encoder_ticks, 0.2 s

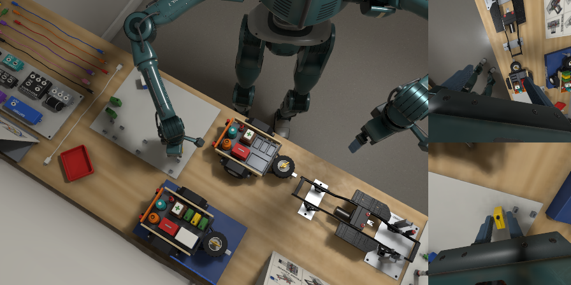R joints 71 53 -95 81 82 -70 -65, 491 -345 894, -1 -1 -100, 100 8 -1, 31. L joints 122 31 -105 75 -65 99 -103, 516 187 1269, 0 0 -100, 57 -82 0, 110. Torso joints 503. Base. Camera 880 -163 2172, -32 -4 -95, -13 99 0
2861,2652,968,2968,2976,1257,1313,31,3438,2401,853,2904,1313,3176,876,110,503,0,0,2048

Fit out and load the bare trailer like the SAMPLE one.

2862,2652,969,2966,2977,1255,1311,0,3438,2401,853,2904,1313,3176,876,110,503,0,0,2048
